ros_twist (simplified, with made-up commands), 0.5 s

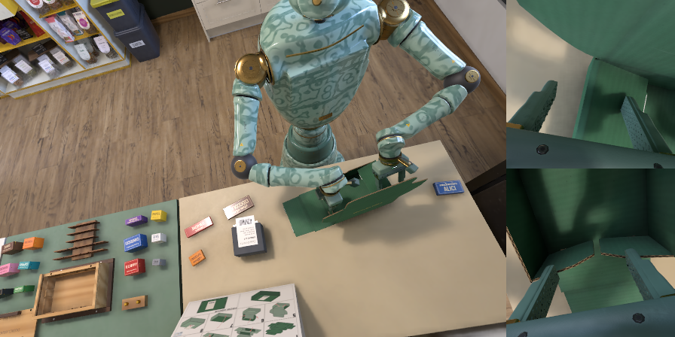R 450 -132 83, -1 0 -100, 100 3 -1, 78. L 489 105 84, 48 1 -88, 2 -100 0, 75. Base. Camera 687 -324 1061, -43 -3 -90, 31 93 -19

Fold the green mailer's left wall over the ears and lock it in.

right_twist: {linear: {x: 0.000, y: 0.000, z: 0.000}, angular: {x: 0.00, y: 0.00, z: 0.00}}
right_gripper: {position: 0.078}
left_twist: {linear: {x: 0.001, y: 0.000, z: -0.001}, angular: {x: 0.00, y: -0.01, z: 0.00}}
left_gripper: {position: 0.046}
cmd_vel: {linear: {x: 0.000, y: 0.000}, angular: {z: 0.000}}
